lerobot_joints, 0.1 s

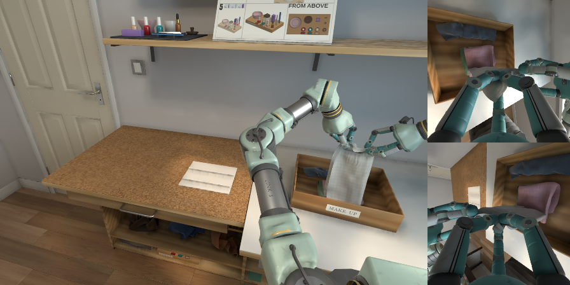R joints 96 26 -67 73 -101 84 -32, 637 -22 256, 28 68 -68, -43 -54 -72, 3, tips 0 -10 143, 8 2 144, -9 5 143. L joints 107 25 -79 69 -101 91 -42, 640 55 270, 30 -52 -80, 35 -72 60, 0, tips 0 8 148, 6 -1 148, -8 -5 150. Torso joints 221. Base. Camera -205 307 666, 85 24 -47, 28 -96 1
{"right_j1.pos": 96.3, "right_j2.pos": 25.7, "right_j3.pos": -66.7, "right_j4.pos": 73.5, "right_j5.pos": -101.5, "right_j6.pos": 84.4, "right_j7.pos": -31.8, "right_grip.pos": 2, "right_thumb_x.pos": 0.0, "right_thumb_y.pos": -9.5, "right_thumb_z.pos": 143.2, "right_index_x.pos": 8.2, "right_index_y.pos": 2.1, "right_index_z.pos": 143.5, "right_middle_x.pos": -8.9, "right_middle_y.pos": 4.6, "right_middle_z.pos": 143.2, "left_j1.pos": 107.0, "left_j2.pos": 25.1, "left_j3.pos": -79.0, "left_j4.pos": 69.1, "left_j5.pos": -100.7, "left_j6.pos": 90.5, "left_j7.pos": -42.2, "left_grip.pos": 0, "left_thumb_x.pos": 0.0, "left_thumb_y.pos": 7.7, "left_thumb_z.pos": 147.7, "left_index_x.pos": 6.1, "left_index_y.pos": -1.3, "left_index_z.pos": 147.9, "left_middle_x.pos": -8.0, "left_middle_y.pos": -5.3, "left_middle_z.pos": 150.3, "t1.pos": 221.2, "forward.pos": 0.0, "left.pos": 0.0, "turn_left.pos": 0.0}

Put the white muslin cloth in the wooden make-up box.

{"right_j1.pos": 94.9, "right_j2.pos": 24.3, "right_j3.pos": -67.2, "right_j4.pos": 69.5, "right_j5.pos": -101.8, "right_j6.pos": 82.6, "right_j7.pos": -34.9, "right_grip.pos": 0, "right_thumb_x.pos": 0.0, "right_thumb_y.pos": -5.6, "right_thumb_z.pos": 141.1, "right_index_x.pos": 0.2, "right_index_y.pos": 0.5, "right_index_z.pos": 139.3, "right_middle_x.pos": -1.3, "right_middle_y.pos": 0.5, "right_middle_z.pos": 139.0, "left_j1.pos": 105.1, "left_j2.pos": 23.7, "left_j3.pos": -79.2, "left_j4.pos": 66.0, "left_j5.pos": -101.6, "left_j6.pos": 87.8, "left_j7.pos": -43.7, "left_grip.pos": 5, "left_thumb_x.pos": 0.0, "left_thumb_y.pos": -6.0, "left_thumb_z.pos": 140.0, "left_index_x.pos": -11.6, "left_index_y.pos": 6.9, "left_index_z.pos": 136.8, "left_middle_x.pos": 13.7, "left_middle_y.pos": 8.0, "left_middle_z.pos": 136.3, "t1.pos": 221.2, "forward.pos": 0.0, "left.pos": -0.1, "turn_left.pos": 0.0}
